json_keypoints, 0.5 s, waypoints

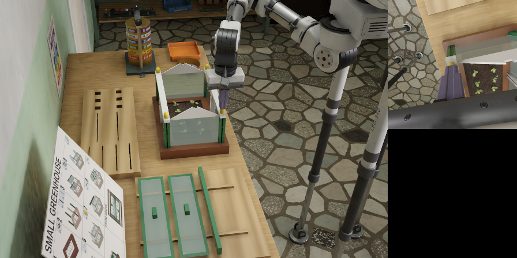R 605 40 187, 1 0 -100, 100 -1 1, 0. Base. Camera 906 1211 1013, -14 -78 -61, -99 17 1
{"arm": {"points": [604.0, 40.0, 307.2, 595.1, 39.8, 187.1, 615.1, 39.5, 187.3]}, "base": [0.0, 0.0, 0.000]}

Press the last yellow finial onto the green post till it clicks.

{"arm": {"points": [604.4, 40.5, 299.9, 595.1, 40.1, 179.9, 615.1, 39.8, 180.0]}}
